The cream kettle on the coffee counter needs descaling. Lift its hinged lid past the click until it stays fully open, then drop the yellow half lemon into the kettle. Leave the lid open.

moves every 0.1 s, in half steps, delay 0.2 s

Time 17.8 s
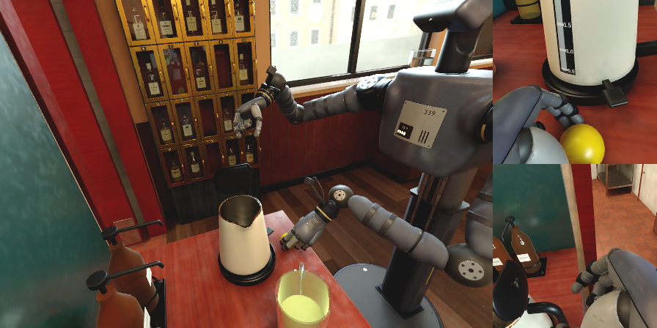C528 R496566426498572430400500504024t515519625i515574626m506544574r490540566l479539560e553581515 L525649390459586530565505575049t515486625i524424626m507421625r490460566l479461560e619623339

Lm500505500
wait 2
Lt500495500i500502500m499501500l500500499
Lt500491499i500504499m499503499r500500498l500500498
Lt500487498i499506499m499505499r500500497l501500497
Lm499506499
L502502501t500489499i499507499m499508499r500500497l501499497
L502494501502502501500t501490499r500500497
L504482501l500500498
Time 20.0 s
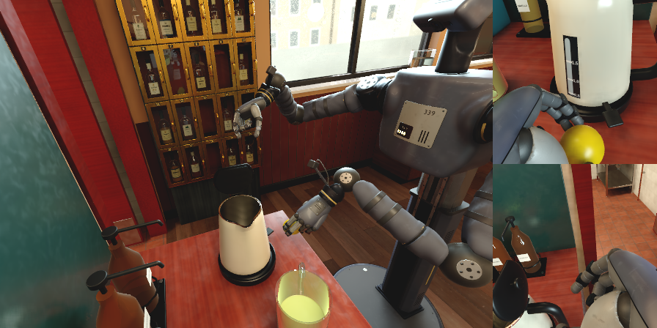C528 R496566426498572430400500504024t515519625i515574626m506544574r490540566l479539560e553581515 L527633389459586531566504575042t515483624i523427625m506425625r490458557l478458551e615621337

L494406458505492506500e468474483
L484406459505490506500e463470490
L472408464505490506500e454466498
L462410469505492506500e448460498
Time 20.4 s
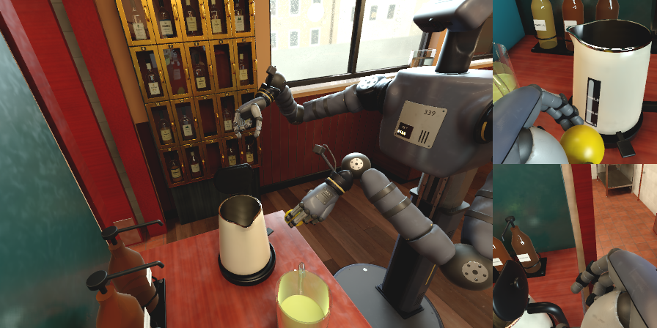C528 R496566426498572430400500504024t515519625i515574626m506544574r490540566l479539560e553581515 L528615381454584531562505578042t515483624i523427625m506425625r490457556l478458551e611617333

L452418472505492506500e442444486
L440424477505490506500e438426476
L426436481505490506500t499489498r500499500e443424482
L414454487504490508500e449428490
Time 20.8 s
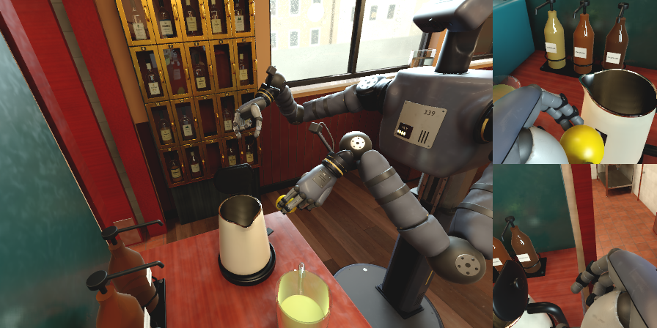C528 R496566426498572430400500504024t515519625i515574626m506544574r490540566l479539560e553581515 L519596374449581530556505582042t515483624i523427625m506425625r490457556l478458551e600608332

L408486498504492508500e460450506
L410514505503494505500e471476526
L429538511501496503500e484498531
L452550512e494508525
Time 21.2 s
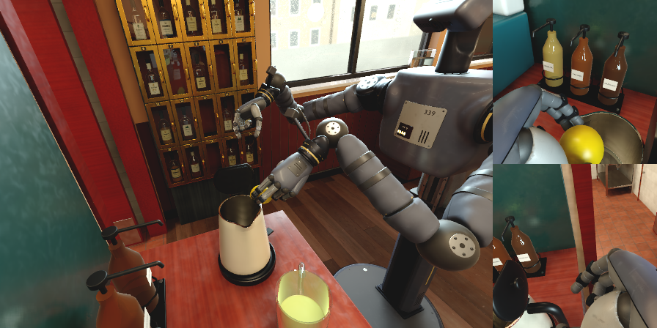C528 R496566426498572431400500504024t515519625i515574626m506544574r490540566l479539560e553581515 L501586371443577529550504586042t514483624i523427625m506425625r490457556l478458551e589593330

L474546511e501514515
L487534507t502489499m500506498
L497518503
L499506502
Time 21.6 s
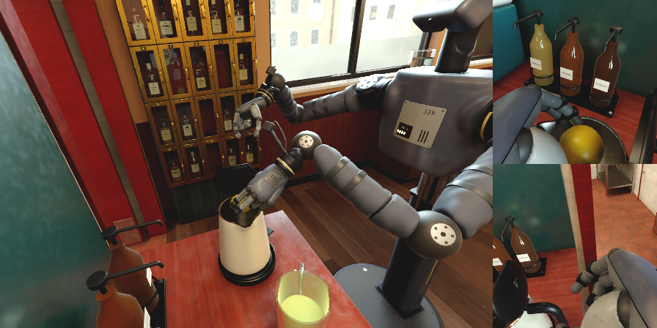C528 R496566426498572430400500504024t515519625i515574626m506544574r490540566l479539560e553581515 L490595373442577528549504587042t514483624i523427625m506425625r490457556l478458551e587593335

hold
hold
Lt500491499i500503500m500504499
Lt500497500i500501500m500501500
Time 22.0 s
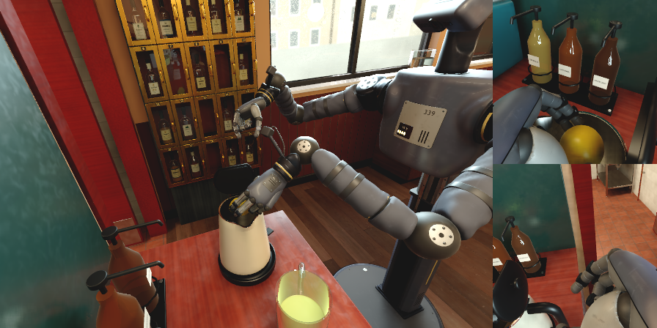C528 R496566426498572430400500504024t515519625i515574626m506544574r490540566l479539560e553581515 L489597374442576528549504587042t515484624i523427625m506426625r490457556l478458551e587594336

Lt500501500i500499500m500499500
Lt500502500i500498500m500498500
Lt500503500i500497500m500497500
Lt500504500i500495500m500496500
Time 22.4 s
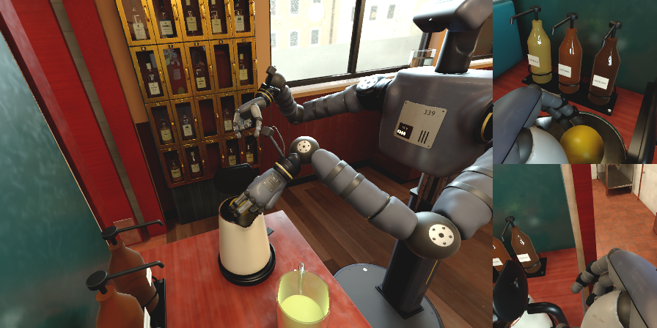C528 R496566426498572430400500504024t515519625i515574626m506544574r490540566l479539560e553581515 L489597374442576528549504587043t515484624i523427625m506425625r490457556l478458551e587594336

Lt500507500i500490500m500492500r500500503l500500503
Lt500505500i500491500m500493500r500502506l501502505
Lr500501504l501503506
Lm500498500r500502505l500502503
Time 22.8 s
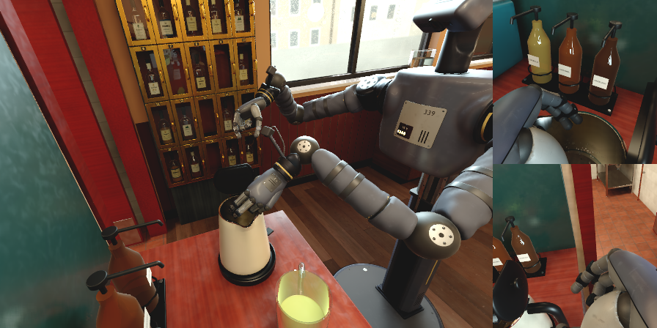C528 R496566426498572430400500504024t515519625i515574626m506544574r490540566l479539560e553581515 L489597374442576528549504587053t515489624i523421625m506420625r490457557l478458551e587594336

L500498500m500499500r500502503l500500502
L503482499r500502503l500500502
L504464499r500500502
L509444497r500500502
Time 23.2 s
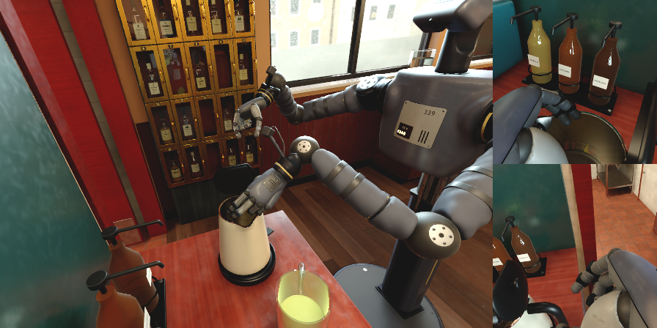C528 R496566426498572430400500504024t515519625i515574626m506544574r490540566l479539560e553581515 L489597374442576528549504587062t515492624i523415625m506415625r490459563l478460557e587594336

L514434494l501500501
L525428489e490470486
L534428486e492466479
L537432482e494458465
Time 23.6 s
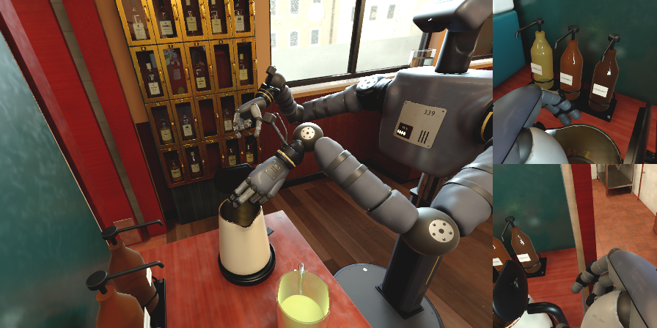C528 R496566426498572430400500504024t515519625i515574626m506544574r490540566l479539560e553581515 L491586373442576528549504587062t515492624i523415625m506415625r490460565l478460559e585590335

L539442483e497450455
L535456484e503456457
L527468488e506470468
L516484495
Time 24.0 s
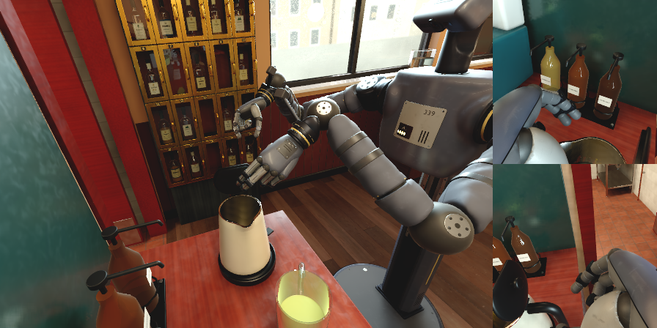C528 R496566426498572430400500504024t515519625i515574626m506544574r490540566l479539560e553581515 L498572370442576528549505587062t515492624i523415625m506415625r490460566l479460559e584581328

hold
L500500500
hold
hold
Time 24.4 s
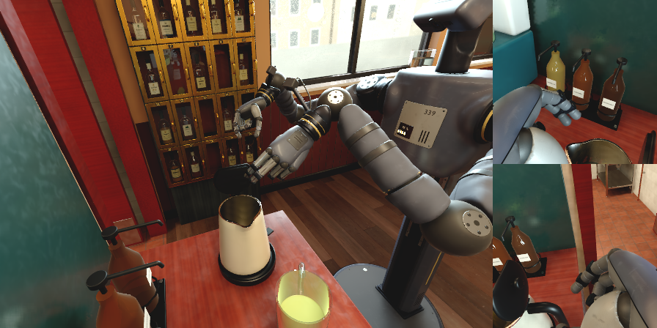C528 R496566426498572430400500504024t515519625i515574626m506544574r490540566l479539560e553581515 L502568368442576528549504587062t515492624i523415625m506415625r490460566l479460559e584577324

hold
hold
hold
hold
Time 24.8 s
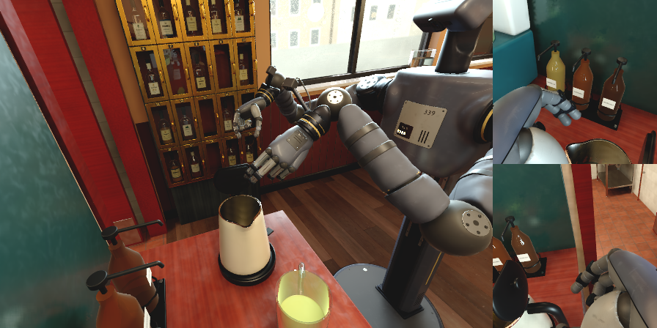C528 R496566426498572430400500504024t515519625i515574626m506544574r490540566l479539560e553581515 L502568368442576528549504587062t515492624i523415625m506415625r490460566l479460559e584577324

hold
hold
hold
hold
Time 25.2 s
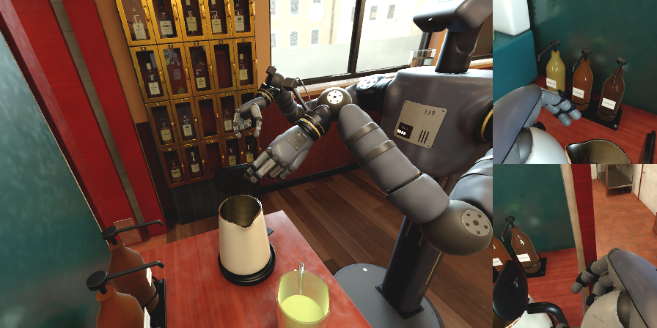C528 R496566426498572430400500504024t515519625i515574626m506544574r490540566l479539560e553581515 L502568368442576528549504587062t515492624i523415625m506415625r490460566l479460559e584577324

hold
hold
hold
hold
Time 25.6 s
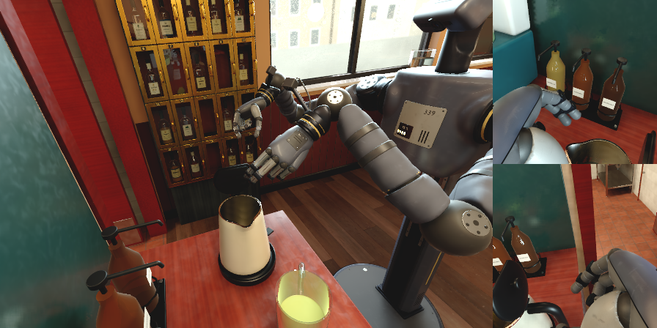C528 R496566426498572430400500504024t515519625i515574626m506544574r490540566l479539560e553581515 L502568368442576528549504587062t515492624i523415625m506415625r490460566l479460559e584577324

hold
hold
hold
hold
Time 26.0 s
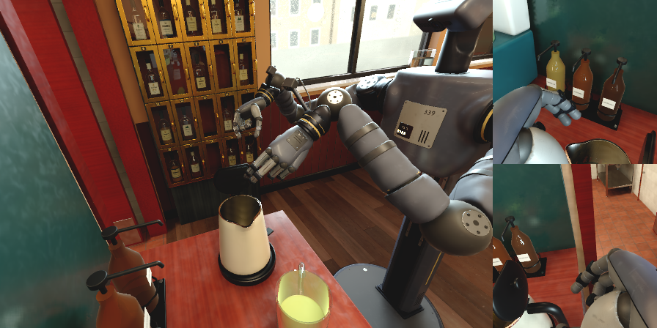C528 R496566426498572430400500504024t515519625i515574626m506544574r490540566l479539560e553581515 L502568368442576528549504587062t515492624i523415625m506415625r490460566l479460559e584577324

done
